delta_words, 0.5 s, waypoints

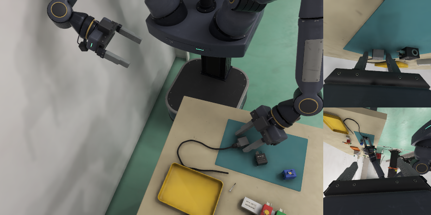R -190 550 523, 81 52 -29, 21 22 95, 110. L 126 777 298, -69 69 -19, 27 0 -96, 49. Camera 1648, -15 86 49, 98 18 0

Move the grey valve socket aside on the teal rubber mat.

R down 1 close 51 L right 0 close 37
